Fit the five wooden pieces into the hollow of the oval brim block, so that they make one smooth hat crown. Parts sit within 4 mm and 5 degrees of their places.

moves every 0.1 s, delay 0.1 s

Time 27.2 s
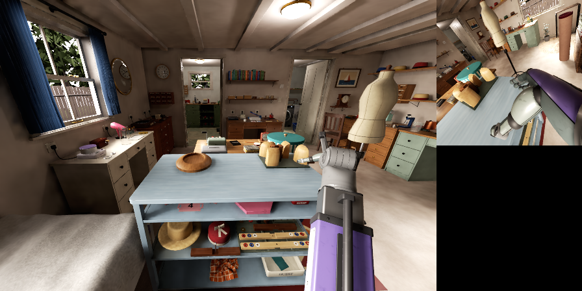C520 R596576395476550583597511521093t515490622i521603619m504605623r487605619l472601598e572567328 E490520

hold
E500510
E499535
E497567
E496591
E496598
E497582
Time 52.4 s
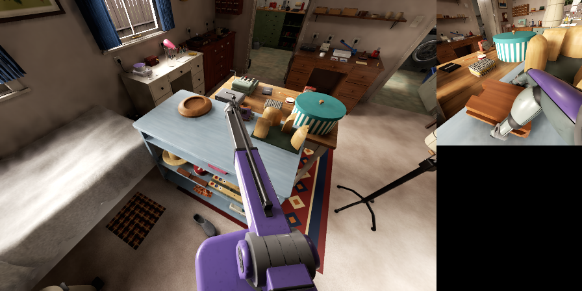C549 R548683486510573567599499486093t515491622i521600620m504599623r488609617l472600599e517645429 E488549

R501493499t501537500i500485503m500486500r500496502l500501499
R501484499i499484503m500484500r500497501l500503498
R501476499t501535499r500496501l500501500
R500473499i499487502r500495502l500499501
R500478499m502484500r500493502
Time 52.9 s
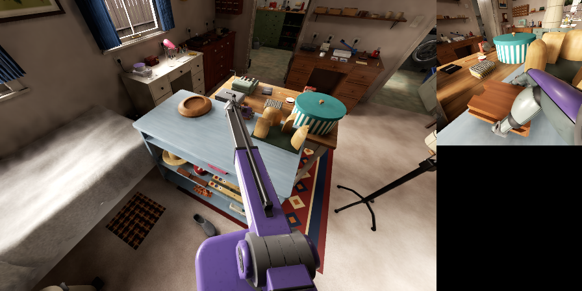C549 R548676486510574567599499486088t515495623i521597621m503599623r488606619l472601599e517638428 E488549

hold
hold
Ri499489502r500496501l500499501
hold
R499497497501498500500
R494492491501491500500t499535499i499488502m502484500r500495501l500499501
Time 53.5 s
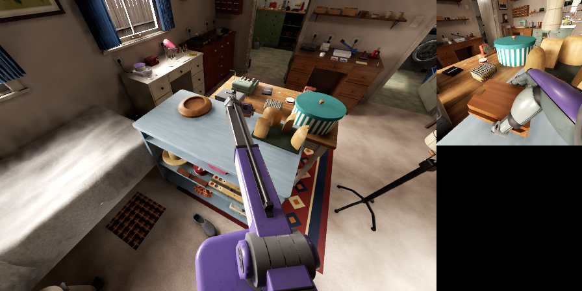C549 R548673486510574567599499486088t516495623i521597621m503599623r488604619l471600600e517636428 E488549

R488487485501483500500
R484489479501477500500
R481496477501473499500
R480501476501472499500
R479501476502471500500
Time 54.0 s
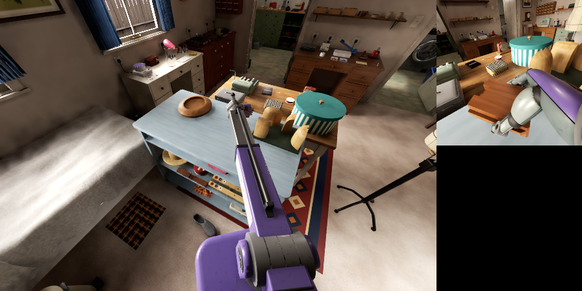C549 R539670477487573567598498521088t515495623i521596621m503599623r487603619l471599600e522634408 E488549

R479501476502471501500t498536499m503484500l501499501
R480501476502471501500
R480501477502471500500
R479501477502472500500
R480501477501472501500
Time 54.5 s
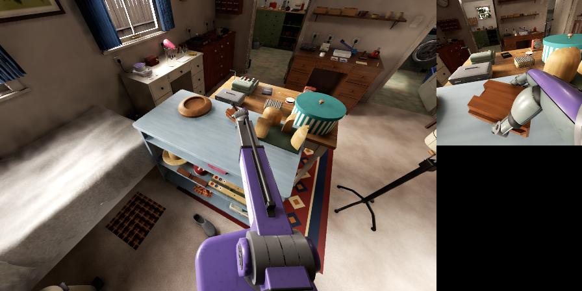C549 R527671466455571555575497566088t514494623i521596621m504599623r487603619l472599600e531636392 E488549

R479501478501471501500
R480502479501471501500
R481503481502474502500
R488505487502483502500
R494507494501492501500
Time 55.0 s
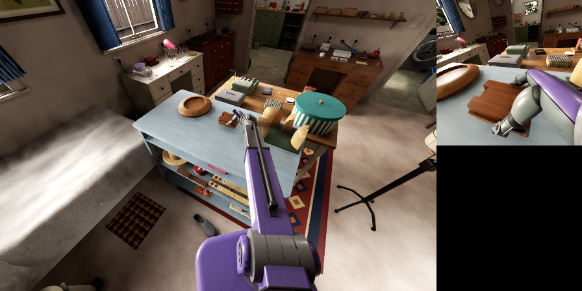C549 R516673455435569530538496592088t514494623i521596621m504599623r488603619l472599600e540639388 E488549

R498506498
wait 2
R501498499
Rt500536499i498489502r501497501l499498501
R501501499500500501500
R500506500
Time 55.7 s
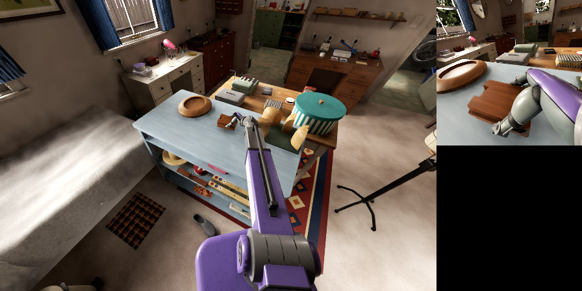C549 R515676454433569528535496594088t514494623i521596621m504599623r488603619l471598600e540641388 E488549

R500510500499500502500l500503498
R500510500
R501509499500501501500
R501508499t501536499i499490502r500497501l501503498
R501505499
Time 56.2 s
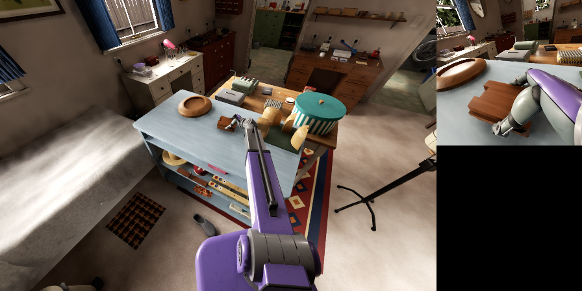C549 R515681454432568528536497593088t514494623i521596621m504599623r488603619l471601598e540646389 E488549

hold
R500499499
R500499499
hold
Rt501527501i499492502m501488501r500497501
Rt500509501i500497500m500496500r500499500
Rt500499500i500501500m500501500r500501500
Rl500501499
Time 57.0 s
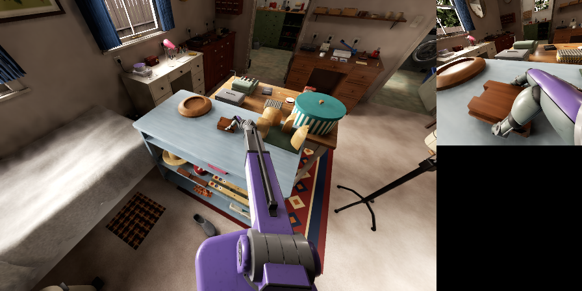C549 R515682454432568528536497593092t513492622i521597621m504600623r488605619l472603597e540647389 E488549

Rm500501500r500501500l500502499
Rt500501500i500501500m500501500l500502499
Rt500498499i500503499m500503500r500503499l500503498
Rt501493496i500509497m500508498r500507497l500506495
Rt502488493i500513494m500511496r500509495l499509493
Rt501488494i500513493m500512494r500509495l499510491
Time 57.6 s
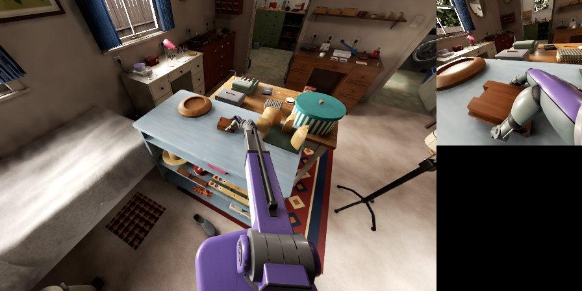C549 R515682454432568528536497593093t515485619i521606618m504608621r488612616l472611591e540647389 E488549

Rt498490496i500512492m500510494r500507496l499507493
Rt500496498i500506495r500503498
Rt501500500i500502498m500502499l500500499
Rl500499501
R501498499l501498502
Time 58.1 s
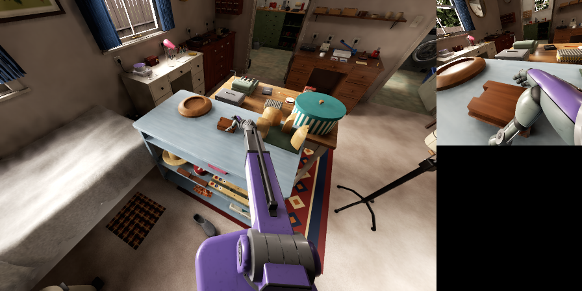C549 R515682454432568528536497593093t514477615i521616611m504617616r488617612l471617585e540647389 E488549

R506488497l501498503
R512476494
R517468493l500498502
R518467493l500498502
R517467493
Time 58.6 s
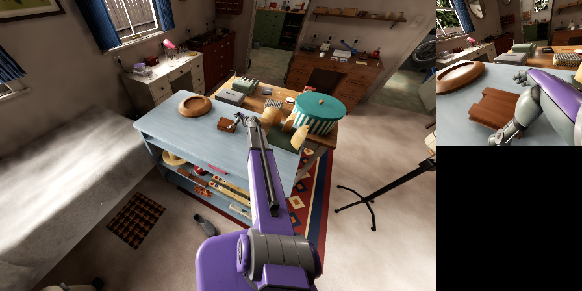C549 R521671452432568528536497593093t515477616i521616612m504617616r488617612l471614589e545637386 E488549

R514471494
R509482496
R503493498
hold
hold
hold
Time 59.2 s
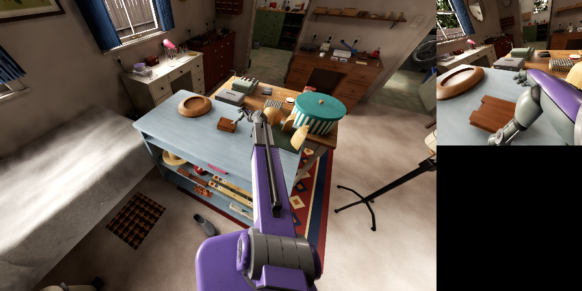C549 R524663450432568528536497593093t515477616i521616612m504617616r488617612l471613590e548631385 E488549

hold
R495498501497500493500
R490497503494500485500
R487496504493500481500
R488496504493501481500
R488497504493501481500
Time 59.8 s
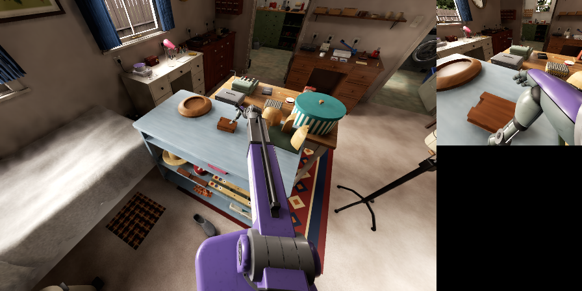C549 R520663452452585521536497593093t515477616i521616612m504617616r488617612l471613590e538624389 E488549

R487497504492501481500
R487497504492501480500
R487497505493501481500
R487498505493500481500
R488498504493500481500
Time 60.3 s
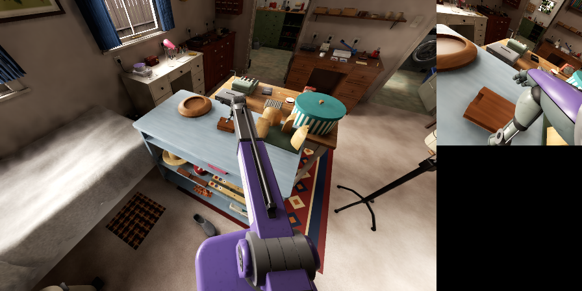C549 R515663454481598510536498593093t515477616i521616612m504617616r488617612l471613590e520616397 E488549

R488498504493500481500
R487498504492501481500
R486499504492501481500
R487499504492501481500
R487500504493500481500
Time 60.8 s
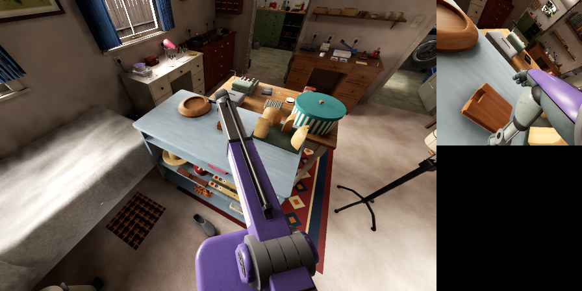C549 R510663456514599496537498593093t515477616i521616612m504617616r488617612l471613590e501614406 E488549

R487500504493500481500
R487500504492500481500
R488499504493501482500
R493499502496501489500
R497499500498500495500
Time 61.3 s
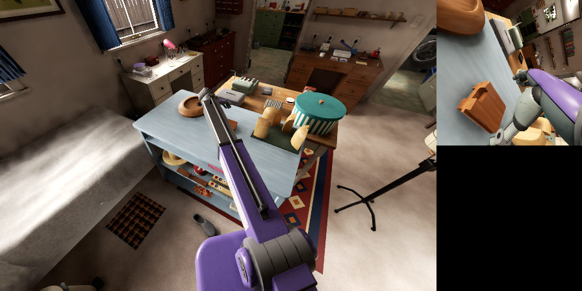C549 R504662458542589485537498593093t515477616i521616612m504617616r488617612l471613590e484617414 E488549

hold
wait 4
R502500500
hold
hold
hold
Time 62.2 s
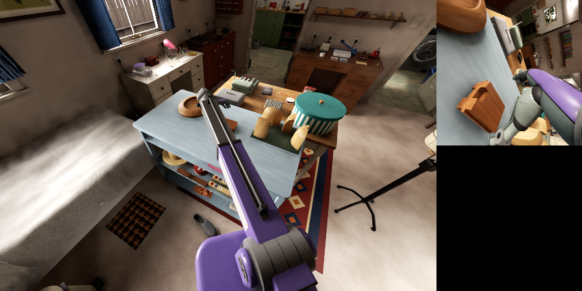C549 R505663458543589484537498593093t515477616i521616612m504617616r488617612l471613590e483617415 E488549

R505509498500500501500
R508519497499500501500
R509524497
R508524497
R508524496
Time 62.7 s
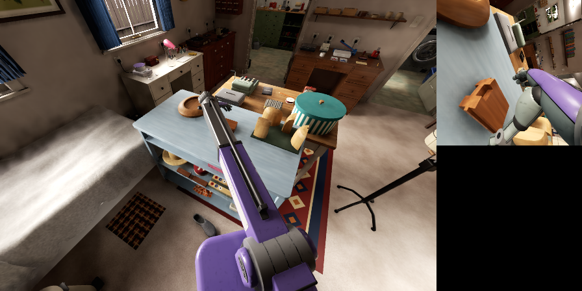C549 R507670457543589483537500593093t515477616i521616612m504617616r488617612l471613590e486625414 E488549

R509524495
R508523496
R508521497
R505513498
hold
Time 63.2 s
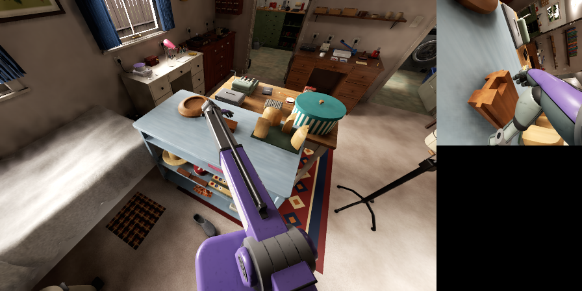C549 R511683456543589483537500593093t515477616i521616612m504617616r488617612l471613590e489635413 E488549

hold
R501498499
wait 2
Rt500502501i500498501m500498501r500498501l500498502
Rt500505502i500495503m500495503r500495503l500495504
Rm500495503
Rt500504502i500496503m500495503r500496503l500495504
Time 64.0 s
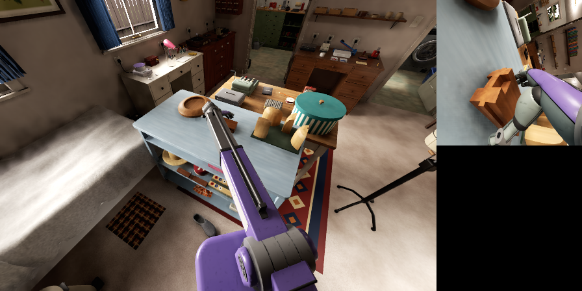C549 R511683456543589483537500593093t515480617i521612613m504614618r488614614l471610593e489635413 E488549

Ri500496503m500496503r500497502l500495504
Rt500502501i500496503m500496503r500496503l500495503
Rt500502501i500494503m500495503r500495503l500495503
Rt500503502i500494503m500494502r500495503l500495503
Rt500504502i500494502m500494501r500493502l500498502
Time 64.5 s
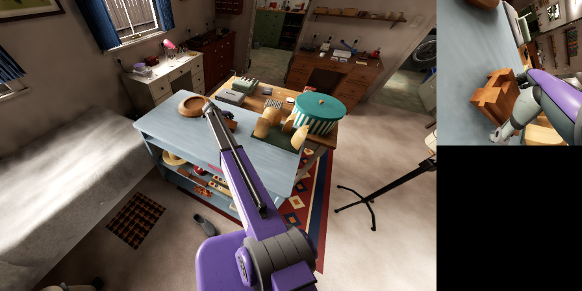C549 R511683456543589483537500593093t515485619i521605618m504605623r488607619l471601598e489635413 E488549

Ri500501500m500495500r500493501
Rt500505502m500495500l500499501
Rt500504501i500502499m500495500r500497499l500498501
Rt500504501m500495500r500497499l500497502
Rt500499500i500499500m499500500l500497502
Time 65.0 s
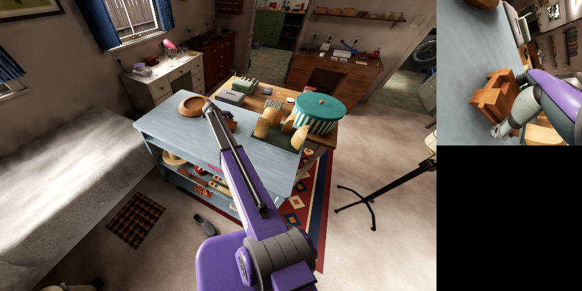C549 R511683456543589483537500593093t515490622i521605618m504599623r488600619l471599600e489635413 E488549

Rt500512502i500493502m500497500
Rt501526503i500487504m500493501
R501497499t501536501i500483504m501489501
R501489499m500488501
R501480499t501534500i499483504m500486500r500498500l500498501
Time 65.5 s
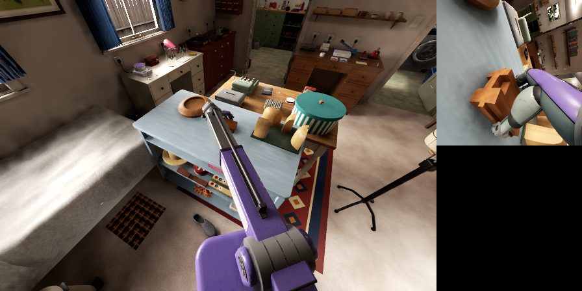C549 R511683456543589483537500593092t515494623i521602620m504599623r488598619l472596601e489634413 E488549

R501474499
R501475499
R501483500t501535500m500488500
hold
hold
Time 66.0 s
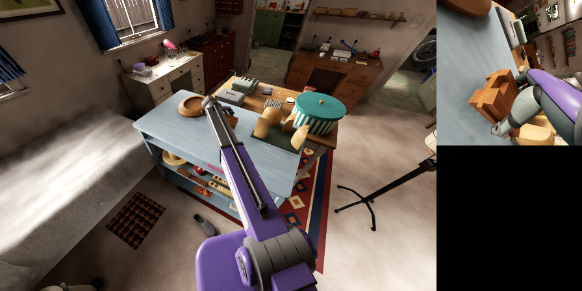C549 R511673456543589483537500593092t515493622i521601620m504598623r488596619l472594602e489626413 E488549

R500498499
hold
hold
R501490501504500510500
R502483502508500520500
